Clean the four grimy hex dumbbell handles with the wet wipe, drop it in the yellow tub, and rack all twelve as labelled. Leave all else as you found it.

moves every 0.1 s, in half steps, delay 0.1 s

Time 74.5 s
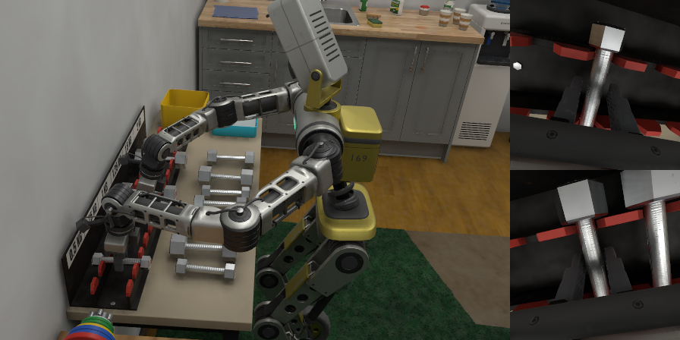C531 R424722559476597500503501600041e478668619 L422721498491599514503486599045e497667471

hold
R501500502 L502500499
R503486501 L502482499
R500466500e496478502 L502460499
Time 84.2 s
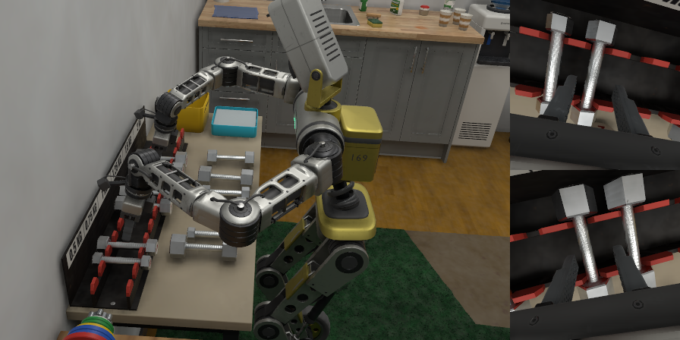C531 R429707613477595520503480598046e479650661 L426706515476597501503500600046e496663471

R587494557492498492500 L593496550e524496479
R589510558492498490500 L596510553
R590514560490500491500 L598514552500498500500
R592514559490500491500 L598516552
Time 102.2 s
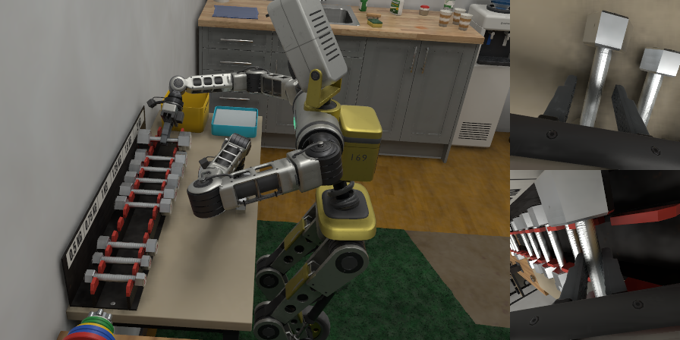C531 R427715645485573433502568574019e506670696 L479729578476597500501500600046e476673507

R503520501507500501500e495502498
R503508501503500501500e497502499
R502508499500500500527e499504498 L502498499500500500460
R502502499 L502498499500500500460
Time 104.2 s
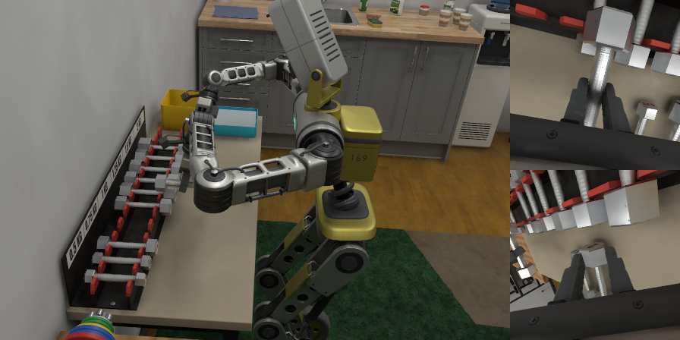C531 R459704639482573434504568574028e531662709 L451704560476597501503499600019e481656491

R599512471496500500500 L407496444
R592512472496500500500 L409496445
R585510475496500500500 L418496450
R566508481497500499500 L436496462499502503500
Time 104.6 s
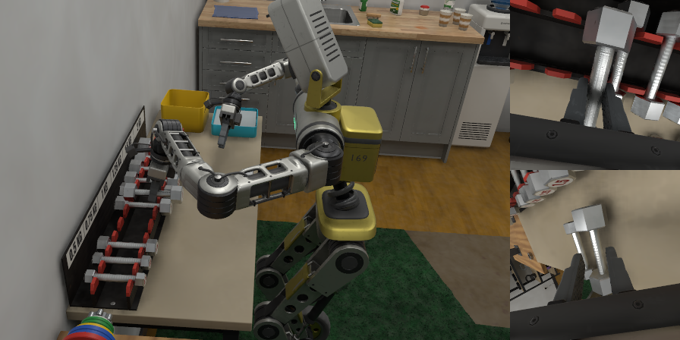C531 R479707633481571432504570572028e547657711 L432704548476597501503500600019e483657487

R544504486497500499500 L457494475
R523502493 L478492490
hold
L501492502500500500500
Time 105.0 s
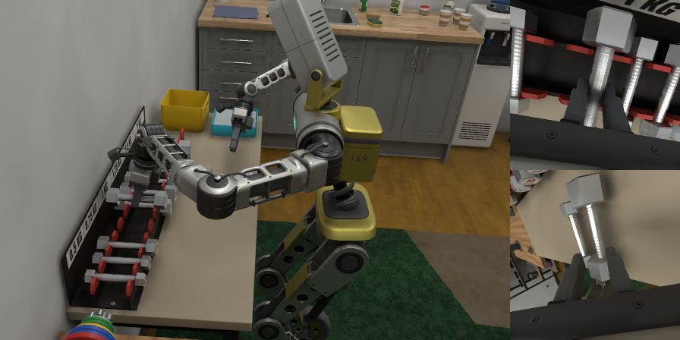C531 R487708630482570431504571571028e554654711 L424705543476597501504500600019e483658487

L501492502
hold
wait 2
R501502502
R501504502 L501492502
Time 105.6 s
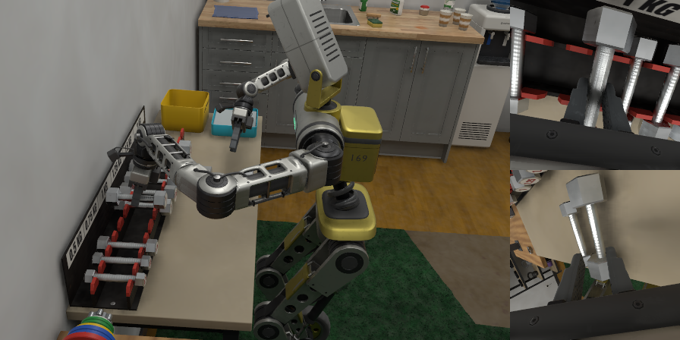C531 R487708630482570431504571571028e554654711 L424705543476597501504500600019e482658487

hold
L501492502
R503500501
hold
R500506496 L503500501
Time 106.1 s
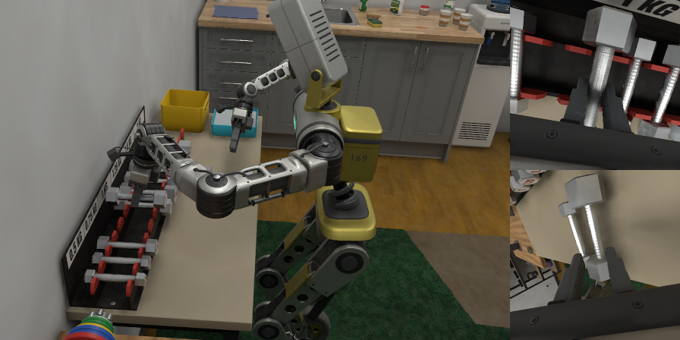C531 R487708631482570431504571571028e554654711 L424705544476597501504500600019e482658488

R496518480 L502520499
R492534464 L502540499
R489548453 L500554500
R486554447500502500500 L501554502
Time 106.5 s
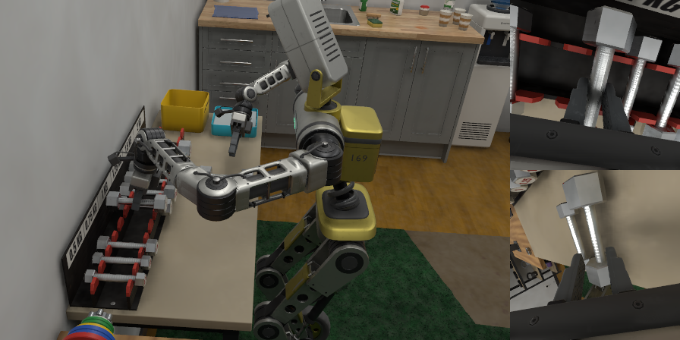C531 R486712627482570431504571571028e549656711 L424710544476597501504500600019e483660487

R488554446 L502546499
R491548452 L502530499
R491538463 L502516499
R494526474 L501504502
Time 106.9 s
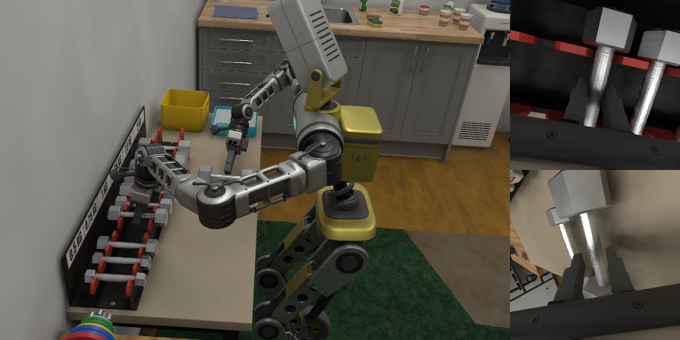C531 R484723616482570431505571571028e536666709 L423721543476597501504500600019e483665488

R496516484
R499510492
R500504496
hold
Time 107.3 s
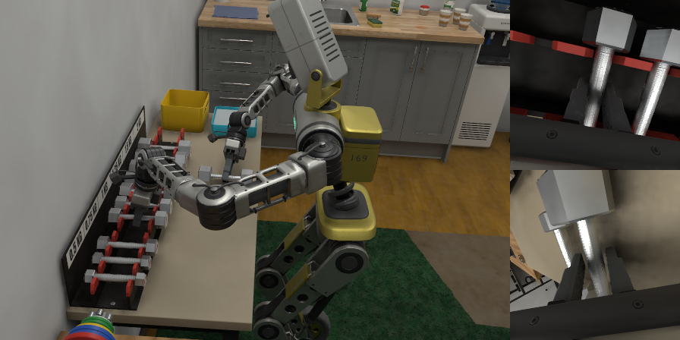C531 R482728612481570431505571571028e531670707 L423722544476597501504500600019e483666488

hold
R500500500500500500472 L502498499500500500527
hold
L502500499
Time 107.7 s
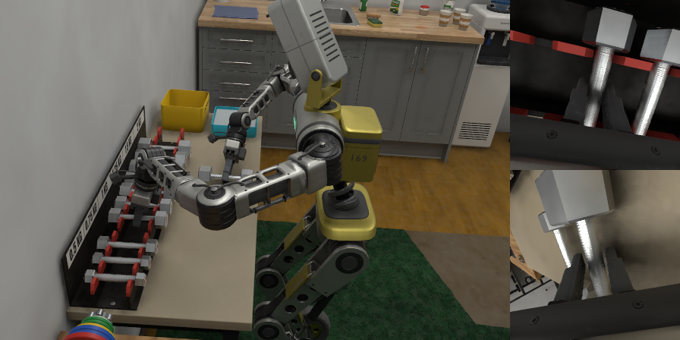C531 R482728611481570431505570571018e531670707 L423722544476597501504500600026e483666488

hold
R500494500 L502498499
R502482499 L502482499
R502466499 L502458499
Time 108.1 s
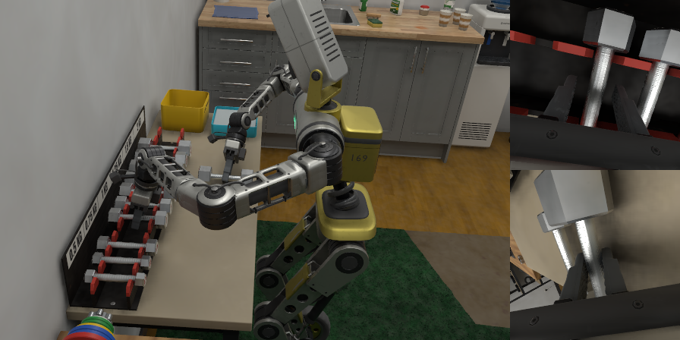C531 R482728611481570431505571571019e531670707 L423722544476597501504500600046e483666488

R499442498 L503432501
R497426499 L513422510
R499412503 L537432530
R496412506 L560456549500498500500e493476509
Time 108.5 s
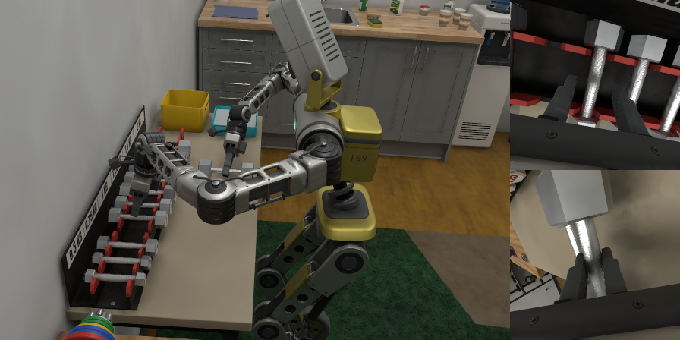C531 R482720612482571432506570571019e532668708 L424709544476597501504500600046e482661487

R489418511 L573484560e491486515
R478430520 L577504565500498500500
R461442536 L579512569
R446454551497500503500 L581510568
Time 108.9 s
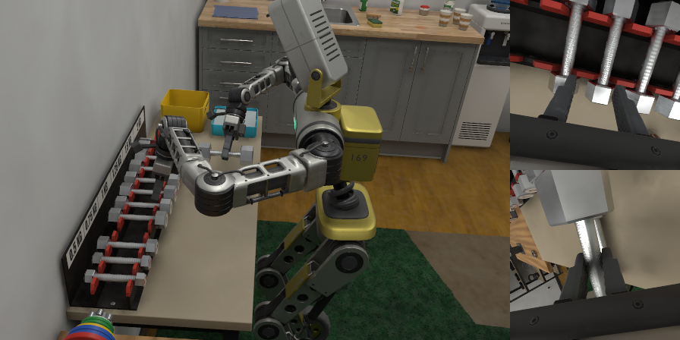C531 R481705614482571432506570571019e534663709 L438704556476597501502500600046e481658490

R432472565 L581510568
R423486574499500503500 L581510568500498500500
R420494577e481498495 L579512569
R420494579498500501500 L578510567
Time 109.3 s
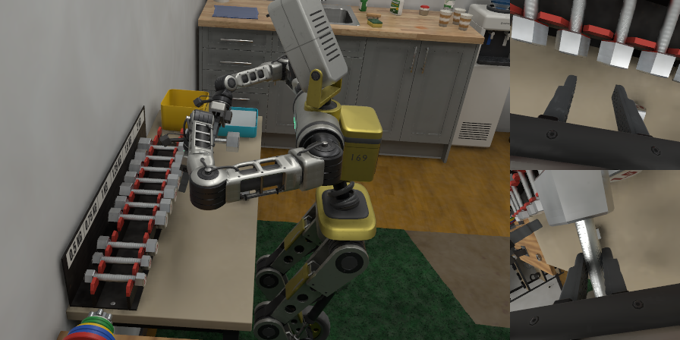C531 R467701627483570431504570571019e534662709 L455706571475597500502500600046e477660499

R420492579499500503500 L580508566e482502571
R420492579499500503500 L580508566500498500500e484500576
R422492578 L577510563
R423492576 L566508555
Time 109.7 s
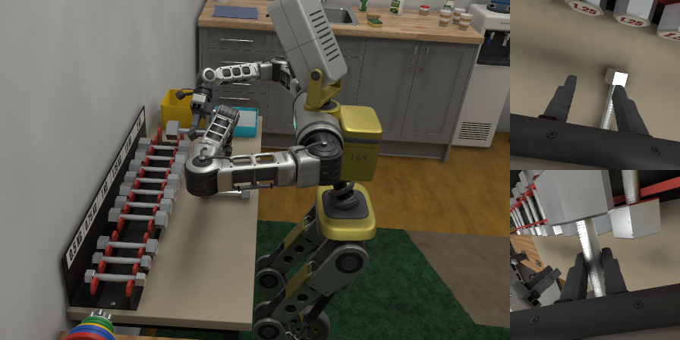C531 R450702643484570431503570571019e527663707 L472708585475597500501500600046e473661515

R429492569499500503500 L549506540e497498555
R437490561 L532504524e499488533
R447488550498500501500 L515500511e498488512
R458486539 L505498502502500499500
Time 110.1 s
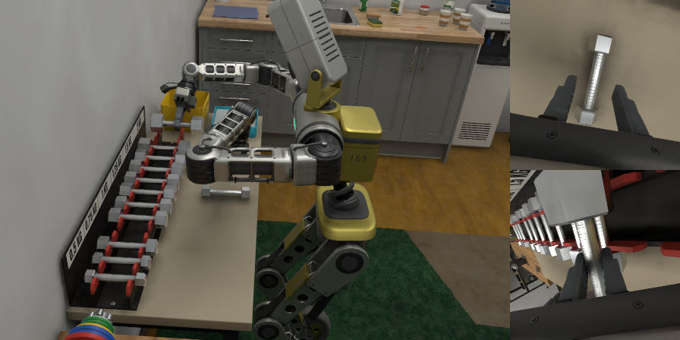C531 R435703659484570431502570571019e516666702 L483710594475597499500501600046e472660527

R470488528
R482484519
R493484509
hold
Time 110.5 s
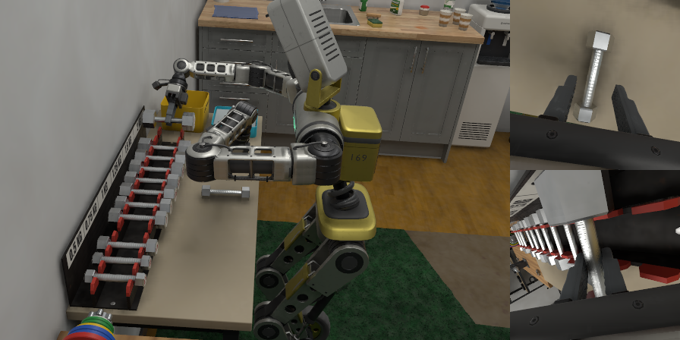C531 R428703665484570431503571571019e509666698 L483710595476597500500500600046e472660527

hold
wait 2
R502486499
R503482497 L503500497
hold
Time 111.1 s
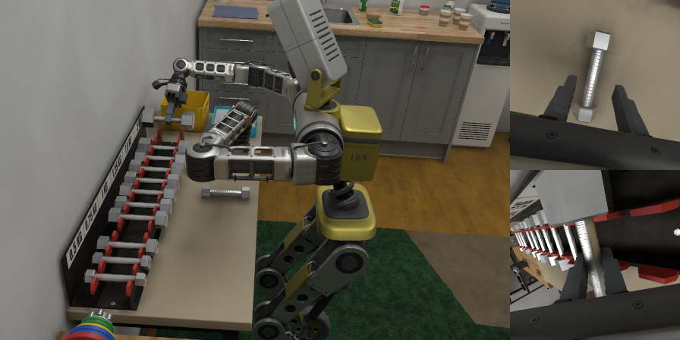C531 R428703666484570431503571571019e509666698 L483710595476597500500500600046e472660527

hold
hold
R503500501 L502528499
R503514501 L502558499500498500500
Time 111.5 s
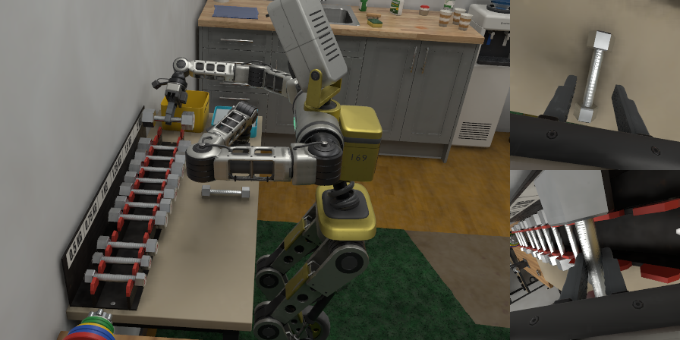C531 R428703665484570431503571571019e509666698 L483710595476597500500500600046e472660527

R503530503500500500500 L503578501
R503536501503500501500 L501580502
R503538501507500501500 L502566499
R503536501509498501500 L502544499
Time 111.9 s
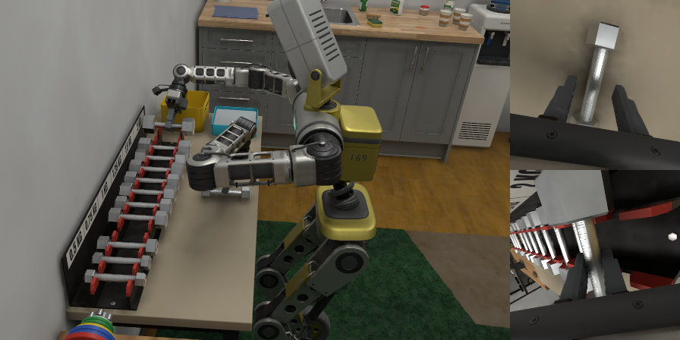C531 R428711665484571432503570572019e509669698 L483725595476597500499500600046e473668527

R502528504509500501500 L502520499
R502520504506500500500
R503508501503500501500
R504510498501500502527 L503498497500500500460
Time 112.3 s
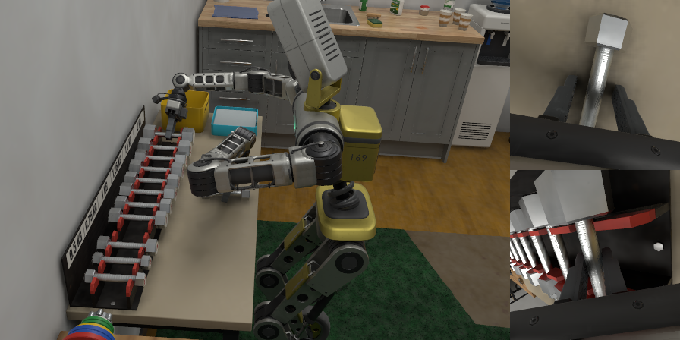C531 R428720666485576436503565576019e508671697 L483731595476597500499500600046e474671527

R502502499 L501498497500500500460
Re501492502 L502498499500500500468
hold
R503506503501500497500 L500496500
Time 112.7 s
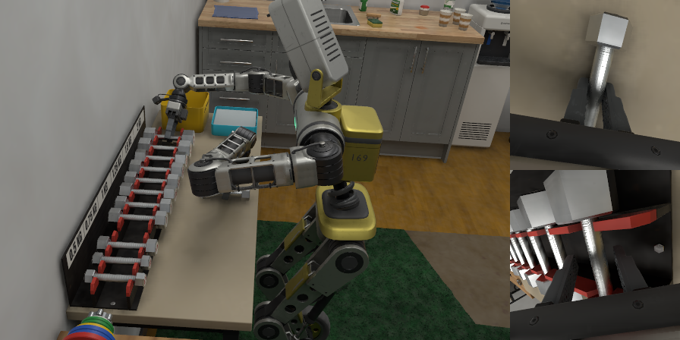C531 R428720665483575436502565576046e508671697 L483731595476597500499500600019e474671527

R506492510 L500482500
R507472521 L500458500
R507440521 L499426503
R509416511502500499500 L497400499e492444501
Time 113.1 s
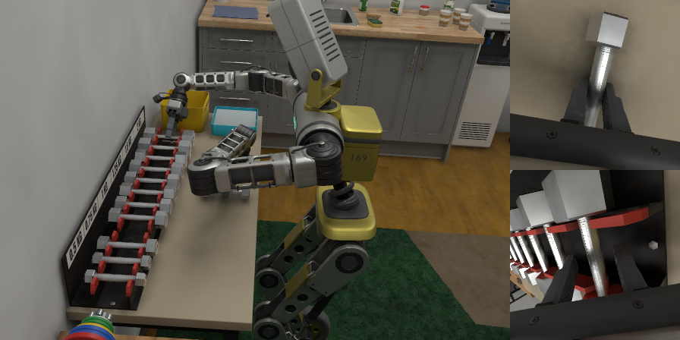C531 R428718667484576437502564576046e509670698 L483728595476597500499500600019e473670527

R525418492513500499500 L492390490e493440488
R545434472523500499500 L479396476e496446469
R563464458530500500500 L458430451e500460439
R571494453534498499500 L438464431500502500500e507476413
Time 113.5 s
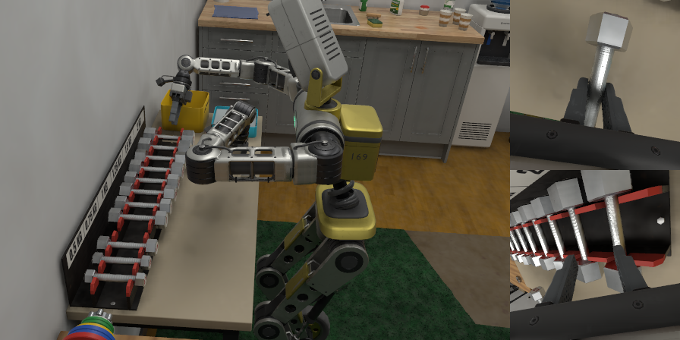C531 R433702666484581444503558582046e514662702 L481707592476597500500500600019e472659524

R574504449536498498500 L427486420
R574502449537500500500 L426494418
R575504451537500500500 L426498416499500503500
R575502451536498498500 L426498416
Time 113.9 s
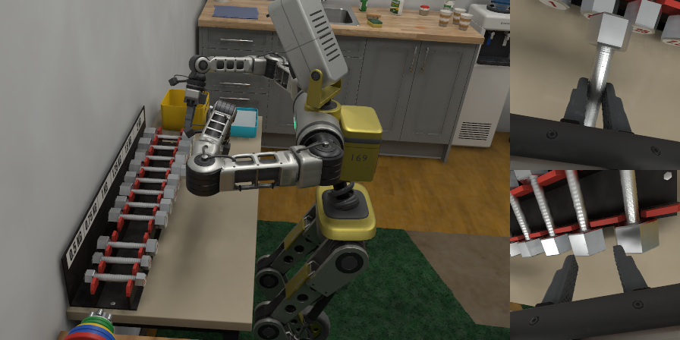C531 R449701656484593467503534594046e522659706 L467703576477597500501500600019e475657505

R573502452535498496500 L426498416
R566500457533500497500 L426498418500502500500
R551500468525500498500 L428496417
R536500478517500499500e476488489 L428496417
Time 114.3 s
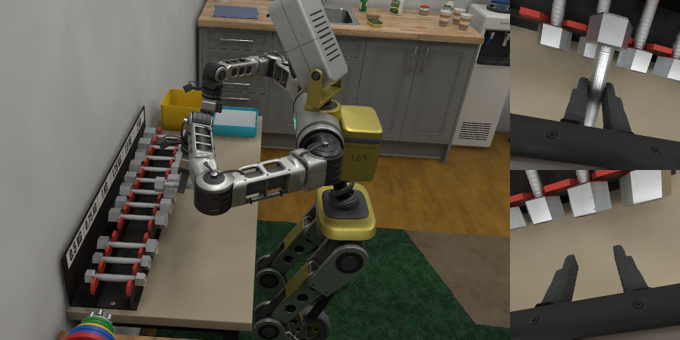C531 R464702646486599492503508600046e519658704 L451704559476597500502500600019e481658489

R520500490508500499500e489492494 L426496418
L426496418
R502500499500500500500 L430496421501502502500
L437498427e513496484
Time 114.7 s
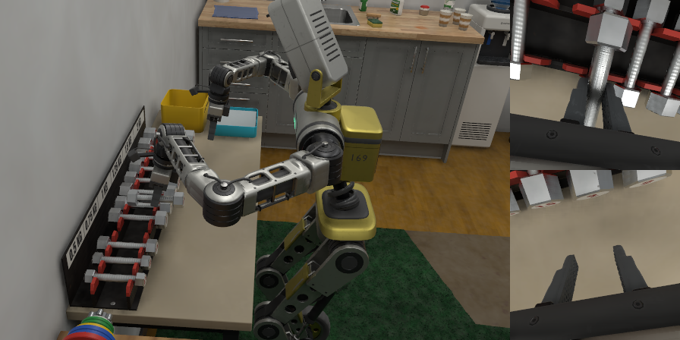C531 R468702643486599500503500600046e516657703 L435704541476597500502500600019e487658481

L450496443e507490491
L467496462
L482494484
hold
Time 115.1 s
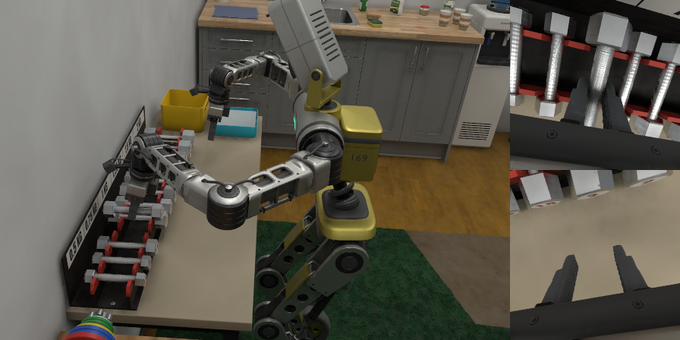C531 R469702643486599500503500600046e516657703 L424705528476597501503499600019e489658478

hold
hold
hold
R500500500
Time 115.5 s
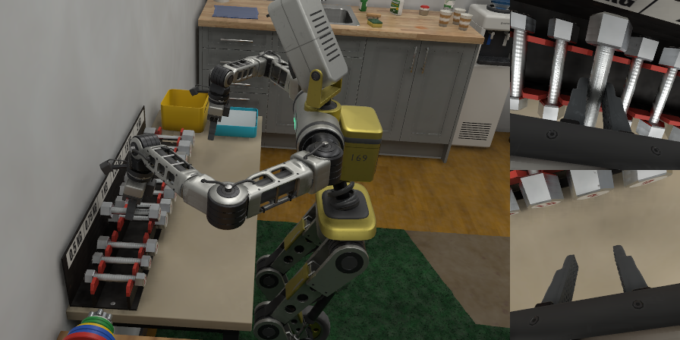C531 R469702643486599500503500600046e516657703 L423705528476597501503500600019e489658478

R498502501
R499504503 L502494504
R501504502
hold
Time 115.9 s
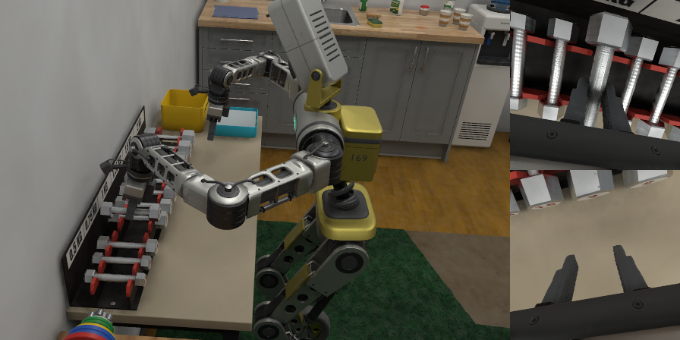C531 R468702643486599500503500600046e516657703 L423705528476597501503500600019e489658478

hold
hold
hold
hold
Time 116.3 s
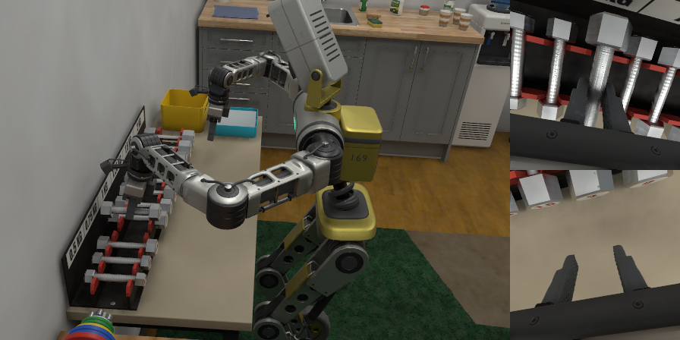C531 R468702643486599500503500600046e516657703 L423705528476597501503500600019e489658478

hold
hold
hold
hold
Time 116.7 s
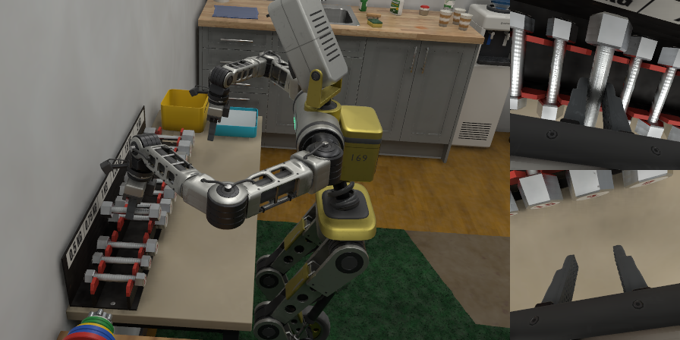C531 R468702643486599500503500600046e516657703 L423705528476597501503500600019e489658478

hold
hold
hold
hold
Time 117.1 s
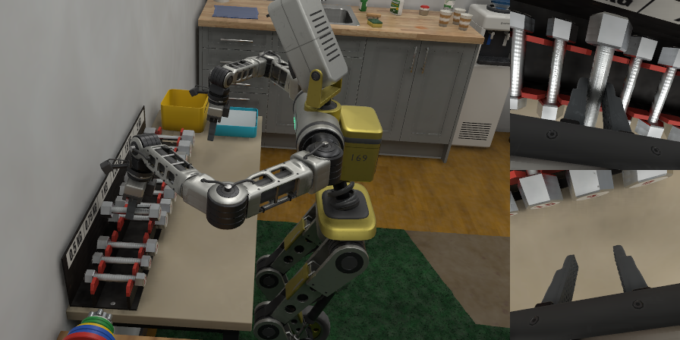C531 R468702643486599500503500600046e516657703 L423705528476597501503500600019e489658478

L502516499
L502536499
L502554499
L500554500
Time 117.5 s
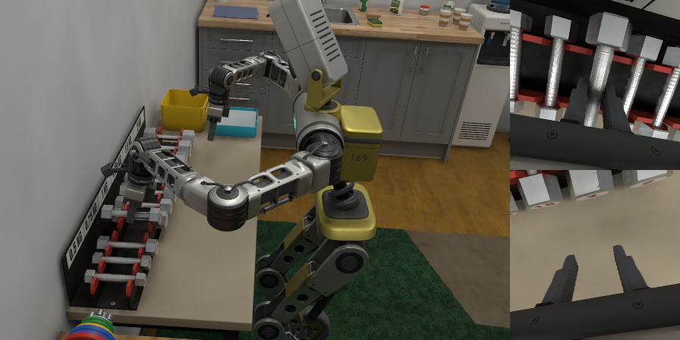C531 R468702643486599500503500600046e516657703 L423709528476597501503500600019e489660478

L501550502
L501538502
L502522499
L502514499500500500527
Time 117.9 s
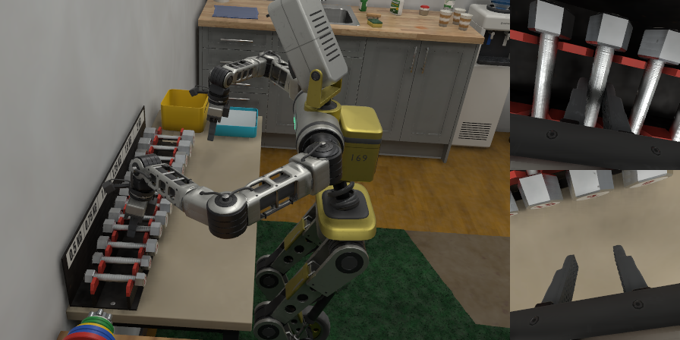C531 R468702643486599500503500600046e516657703 L423720528476597501503500600019e489664478

hold
hold
hold
L502500499
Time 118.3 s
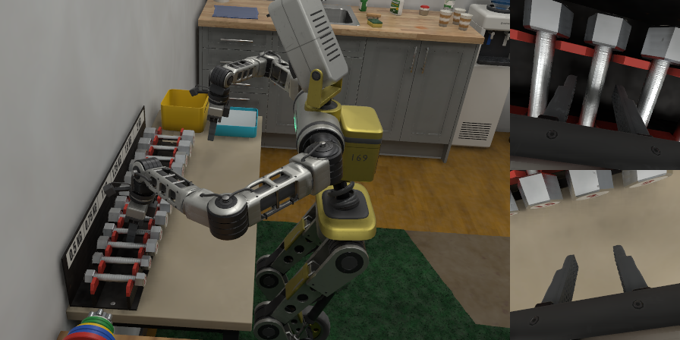C531 R468702643486599500503500600046e516657703 L423722528476597501503500600046e489665478

L500486500
L500468500
L500444500
L506426500e498462496
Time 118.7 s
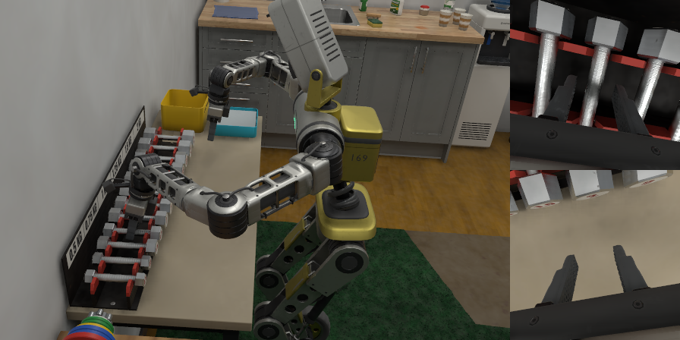C531 R468702643486599500503500600046e516657703 L423717528476597501503500600046e489664478

L529424497499500498500
L558436493498500496500
L580464490500500494500
L594486491501500491500
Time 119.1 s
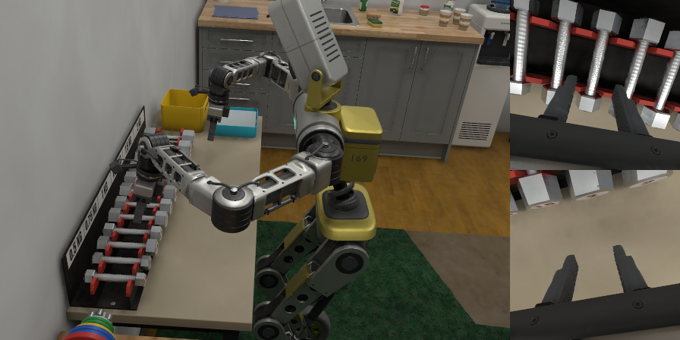C531 R468702643486599500503500600046e516657703 L431703527477597501503500600046e492657475

L602500490501500491500
L602502490499500492500
L595502488499500492500
L587500490501500491500
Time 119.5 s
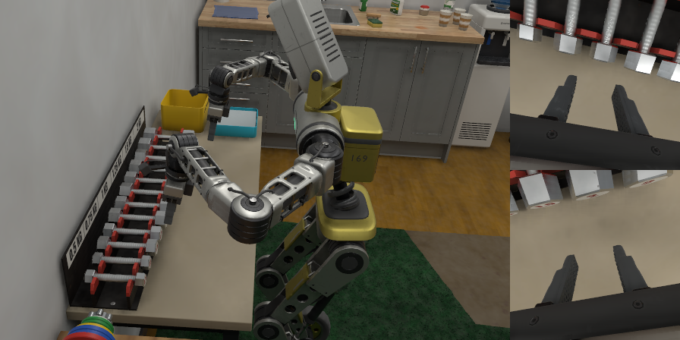C531 R468702643486599500503500600046e516657703 L452702525482598500503501600046e501657466

L569500493
L548502495500498496500e522492486
L523502499
hold
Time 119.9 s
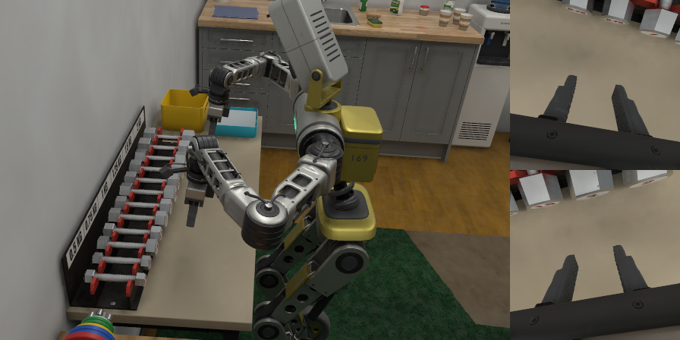C531 R468702643486599500503500600046e516657703 L465702523486599500502500600046e509657461

hold
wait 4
L499502498
hold
hold
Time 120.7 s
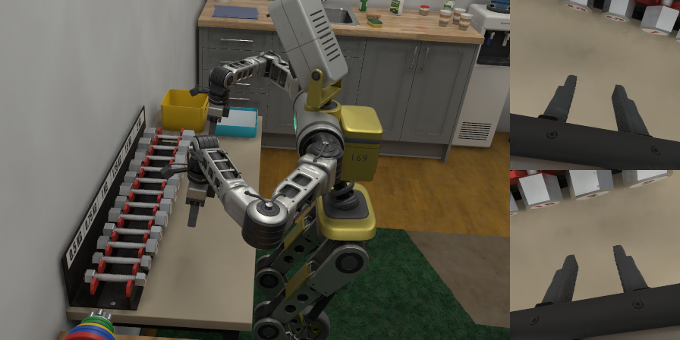C531 R468702643486599500503500600046e516657703 L465702523486599500502500600046e509656461

hold
hold
hold
hold
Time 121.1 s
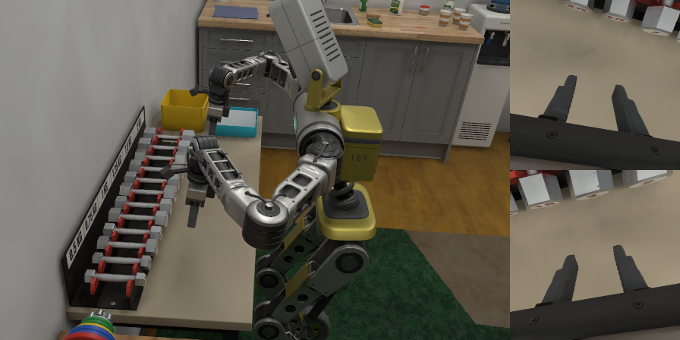C531 R468702643486599500503500600046e516657703 L465702523486599500502500600046e509656461

hold
hold
hold
hold
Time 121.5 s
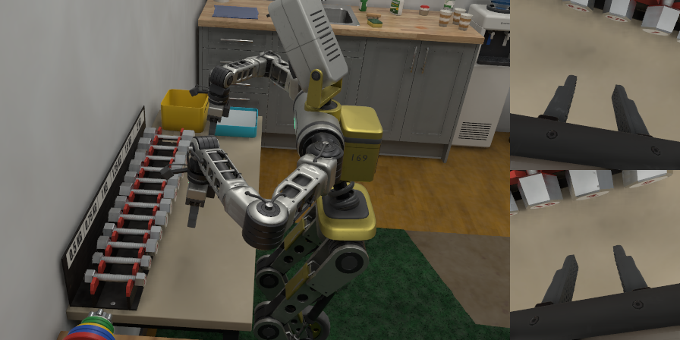C531 R468702643486599500503500600046e516657703 L465702523486599500502500600046e509656461

done
